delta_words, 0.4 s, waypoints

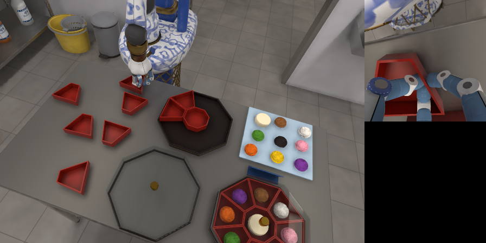R -124 731 689, 0 100 4, 50 4 -86, 0, tips 0 -8 143, 8 5 144, -6 1 142. Base. Camera 757, 6 83 56, 100 -7 0

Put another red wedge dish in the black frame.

R up 5 open 7t500515491i479488485m518491487 B500500500
